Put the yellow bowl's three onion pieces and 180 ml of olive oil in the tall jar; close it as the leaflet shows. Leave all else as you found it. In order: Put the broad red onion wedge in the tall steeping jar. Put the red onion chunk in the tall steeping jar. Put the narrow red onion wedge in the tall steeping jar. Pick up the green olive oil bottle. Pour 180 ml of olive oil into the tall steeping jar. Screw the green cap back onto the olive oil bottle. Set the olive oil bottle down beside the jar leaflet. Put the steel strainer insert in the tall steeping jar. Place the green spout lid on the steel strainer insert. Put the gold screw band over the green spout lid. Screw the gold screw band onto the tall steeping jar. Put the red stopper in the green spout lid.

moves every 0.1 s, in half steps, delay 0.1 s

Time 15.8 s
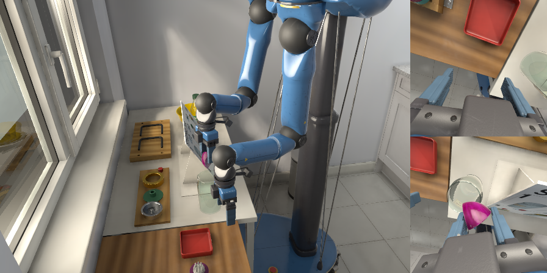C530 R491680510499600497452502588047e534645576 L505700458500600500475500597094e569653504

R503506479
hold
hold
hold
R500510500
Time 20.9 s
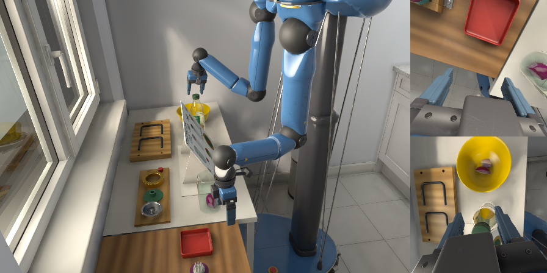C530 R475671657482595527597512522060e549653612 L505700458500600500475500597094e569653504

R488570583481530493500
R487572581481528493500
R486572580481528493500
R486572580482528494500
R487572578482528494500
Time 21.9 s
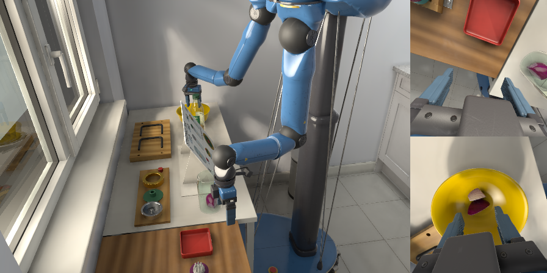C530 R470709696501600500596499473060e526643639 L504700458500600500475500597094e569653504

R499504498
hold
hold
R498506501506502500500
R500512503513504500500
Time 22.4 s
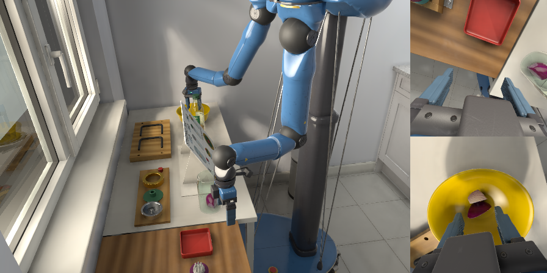C530 R470712696500600500596500473060e525642639 L505700458500600500475500597094e569653504

R501518502520506496500
R503524500527508495500
R503530503531510497500
R504532505531510497500
R504536507526508497500
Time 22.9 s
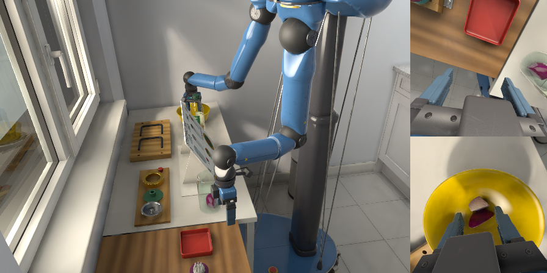C530 R470718696504598521594503467060e527645633 L505700458500600500475500597094e569653504

R503540510517504499500
R500538513509502498500
R502532512
R501518507
hold
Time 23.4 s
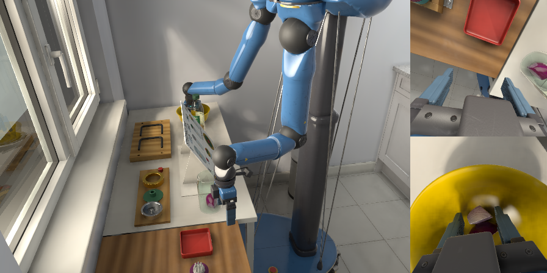C530 R471728699508594534593506463060e525645633 L505700458500600500475500597094e569653504

hold
R502498499500500500497
R502500499500500500497
R500500500500500500497
R500500500498500501497
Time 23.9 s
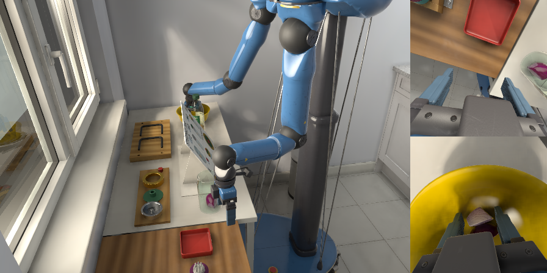C530 R471728699507594534593506463057e525644633 L505700458500600500475500597094e569653504

hold
R502500499500500500497
hold
R500498500500500500497
hold
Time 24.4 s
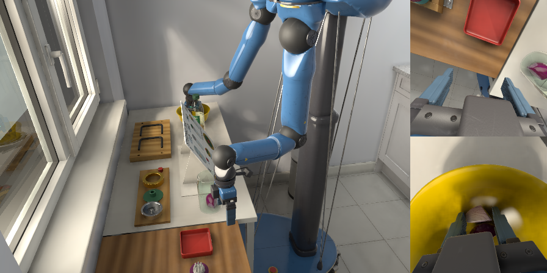C530 R471728699507594534593506463051e525645633 L505700458500600500475500597094e569653504

R500500500500500500497
R500500500
R500500500500500500497
hold
R500500500500500500497
R500500500500500500497
R500500500500500500497
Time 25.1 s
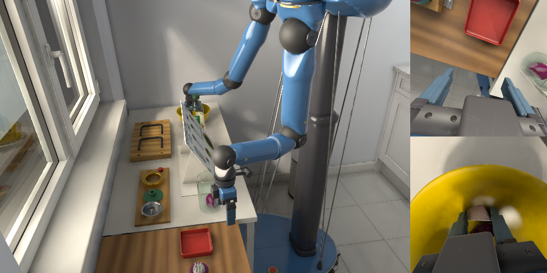C530 R471728699507594534593506463045e525645633 L505700458500600500475500597094e569653504

R500500500500500500497
R500500500500500500497
R500500500500500500497
R500500500500500500497
R500500500500500500497
R500498500500500500497
R500484494500500500497
R498466488500500500497
R496444480500500500497
R497430474500500500497
R496438477500500500497
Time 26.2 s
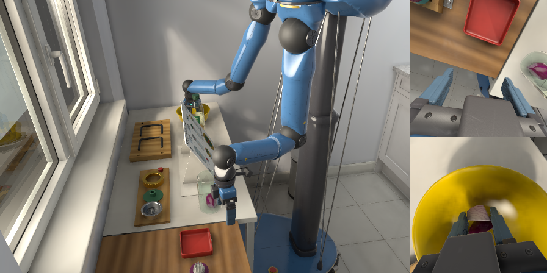C530 R470721697507594534593506463044e528646630 L504700458500600500475500597094e569653504

R497458484500500500497
R498478494500500500497
R500494500500500500497
R500500500500500500497
R500500500500500500497
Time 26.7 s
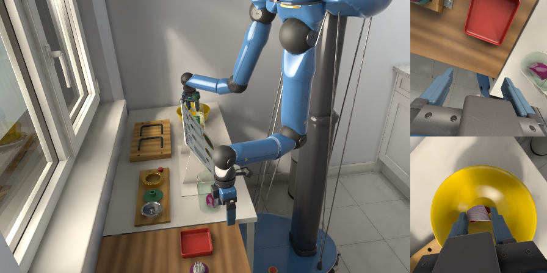C530 R470711693507594534593507464044e530648627 L505700458500600500475500597094e569653504

R500498497
R498488488498496501500
R495474478498490504500
R489454459498484510500
R487438443496478511500
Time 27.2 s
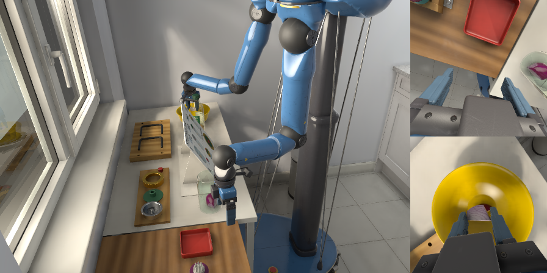C530 R469708691504594534594508467044e532649625 L504700458500600500475500597094e569653504

R483428433495474512500
R482422429494472515500
R481420427494472515500
R481422427493472514500
R482422426493472514500
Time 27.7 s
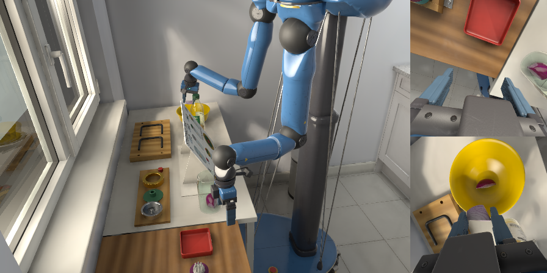C530 R464688673484594528597520490044e541652617 L505700458500600500475500597094e569653504

R483422423494472515500
R486426421494472515497
R489428418495470512497
R493434414496470511500
R498440408496472511500
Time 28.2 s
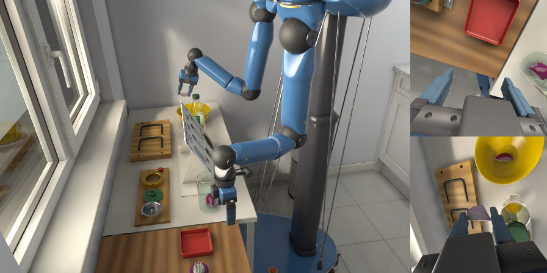C530 R460667651465592517593533515044e544652614 L505700458500600500475500597094e569653504

R504448402495472509497
R512458399496472508497
R520470397498476507497
R528482396498478504497
R533496396500480500497
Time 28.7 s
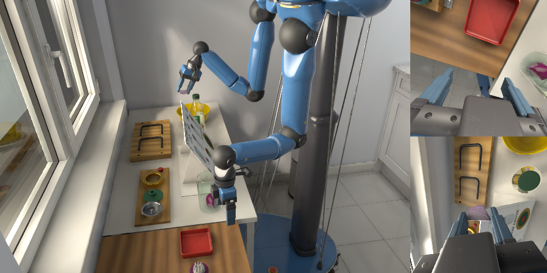C530 R462654624454589505583541537044e549653610 L504700458500600500475500597094e569653504

R537508398502482499500
R540518401502482499497
R542524404503484497497
R541528403503484495497
R537528401504484492500
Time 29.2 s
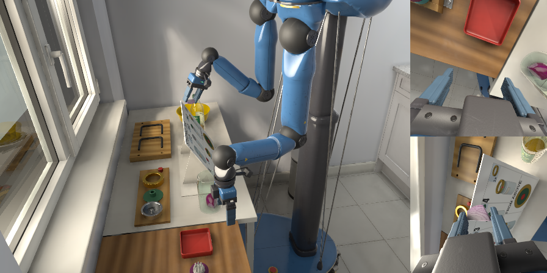C530 R472657596455589499576539552044e561653610 L505700458500600500475500597094e569653504

R534530401504484492500
R530530399505482491500
R526530397504480489497
R525532396504480486500
R523532397504480486497
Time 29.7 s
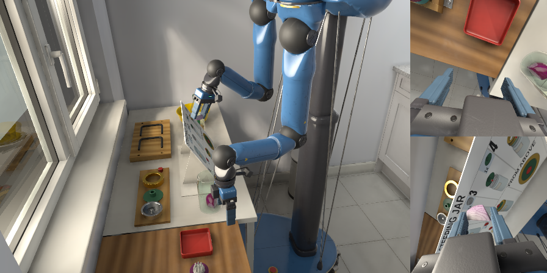C530 R481665569462593496569531566044e558653610 L505700458500600500475500597094e569653504

R520532397504480486500
R516532398506478485497
R513532395506478482500
R512532396506478482500
R510532397504478483497
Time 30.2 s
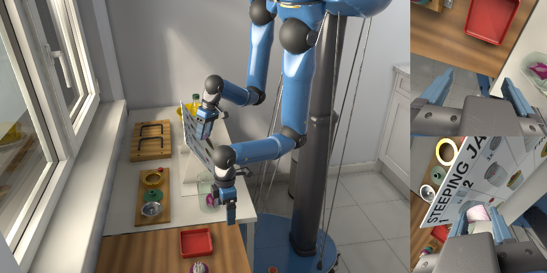C530 R486674540477597496558517580044e546652597 L505700458500600500475500597094e569653504

R510532397504478483497
R510530397506478482497
R510530403504478483500
R509526411503480485500
R507520434504486489497
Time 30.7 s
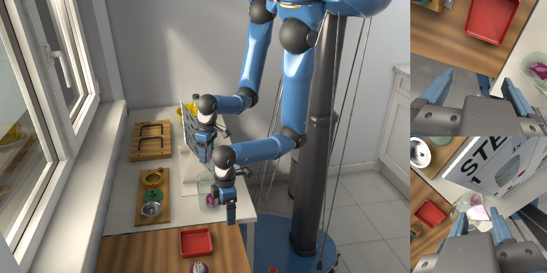C530 R489682513494600499541504591044e535645578 L505700458500600500475500597094e569653504

R505512456502490493500
R502506477
R500500494
hold
hold
